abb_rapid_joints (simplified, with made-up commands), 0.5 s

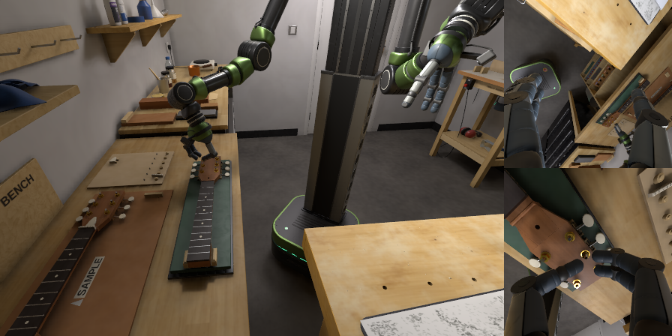R joints 10 30 54 30 -94 70, 622 -278 78, 2 -14 -99, 16 -98 14, 12, tips 0 -14 129, 12 14 131, -12 15 131. L joints 32 -4 141 40 -92 148, 440 323 349, 27 -9 -96, 91 -31 29, 126, tips 0 75 145, 12 -74 147, -12 -74 147. Torso joints 831. Base. Camera 1137 335 557, -67 -49 -56, -58 81 -2
T_ROB_R: MoveAbsJ [9.9,29.9,53.6,30.2,-94.4,70.4], v10, fine, tool0;
T_ROB_R: g_MoveTo 11.6;
T_ROB_R: Set_thumb [0.0,-14.5,129.4];
T_ROB_R: Set_index [11.5,13.6,130.5];
T_ROB_R: Set_middle [-11.5,14.8,131.1];
T_ROB_L: MoveAbsJ [32.0,-3.7,141.0,40.5,-92.4,148.4], v10, fine, tool0;
T_ROB_L: g_MoveTo 126.1;
T_ROB_L: Set_thumb [0.0,75.2,145.4];
T_ROB_L: Set_index [11.5,-74.1,146.5];
T_ROB_L: Set_middle [-11.5,-74.1,146.5];
Set_torso [831.1];
Set_base [0.0,0.0,0.0];

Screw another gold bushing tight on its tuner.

T_ROB_R: MoveAbsJ [6.7,23.3,67.0,5.6,-109.7,16.4], v200, fine, tool0;
T_ROB_R: g_MoveTo 11.4;
T_ROB_R: Set_thumb [0.0,-14.7,129.5];
T_ROB_R: Set_index [11.5,13.9,130.7];
T_ROB_R: Set_middle [-11.5,14.6,131.0];
